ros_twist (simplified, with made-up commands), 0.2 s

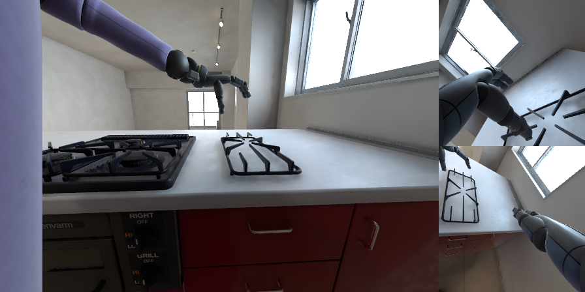R 414 13 296, 0 0 -100, 100 0 0, 25, tips 51 88 63, 26 129 85, 7 129 85. L 648 365 174, 45 -25 -86, -75 41 -52, 83, tips 17 11 104, 26 -92 107, 7 -92 107. Camera 242 64 152, 72 65 -25, 67 -74 0

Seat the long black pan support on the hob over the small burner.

right_twist: {linear: {x: 0.000, y: 0.000, z: 0.000}, angular: {x: 0.00, y: 0.00, z: 0.00}}
right_gripper: {position: 0.025}
right_thumb: {thumb_x: 0.000, thumb_y: 0.000, thumb_z: 0.000}
right_index: {index_x: 0.000, index_y: 0.000, index_z: 0.000}
right_middle: {middle_x: 0.000, middle_y: 0.000, middle_z: 0.000}
left_twist: {linear: {x: -0.071, y: 0.032, z: -0.083}, angular: {x: 0.22, y: 0.36, z: -0.33}}
left_gripper: {position: 0.083}
left_thumb: {thumb_x: 0.000, thumb_y: 0.000, thumb_z: 0.000}
left_index: {index_x: 0.000, index_y: 0.000, index_z: 0.000}
left_middle: {middle_x: 0.000, middle_y: 0.000, middle_z: 0.000}
